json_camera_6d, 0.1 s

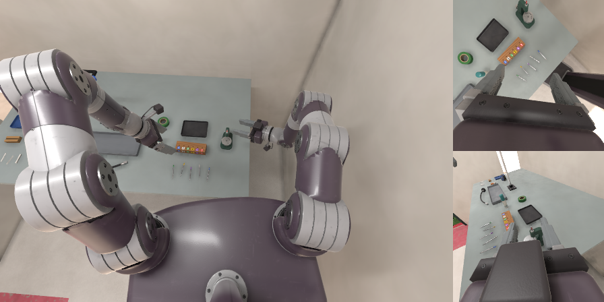R 58 -109 940, -86 -26 44, 45 -80 40, 50. L -225 -40 783, 39 24 89, 46 78 -41, 94. Camera 1764, 0 -46 -89
{"right": {"position": [0.058, -0.109, 0.940], "rotation": [-0.244, -0.543, -0.803, 0.447, -0.798, 0.404], "gripper": 0.050}, "left": {"position": [-0.225, -0.040, 0.783], "rotation": [0.798, -0.571, -0.192, 0.462, 0.785, -0.413], "gripper": 0.094}}

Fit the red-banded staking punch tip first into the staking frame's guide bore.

{"right": {"position": [0.065, -0.114, 0.922], "rotation": [-0.240, -0.541, -0.806, 0.440, -0.801, 0.407], "gripper": 0.050}, "left": {"position": [-0.225, -0.040, 0.783], "rotation": [0.798, -0.571, -0.193, 0.462, 0.785, -0.412], "gripper": 0.094}}
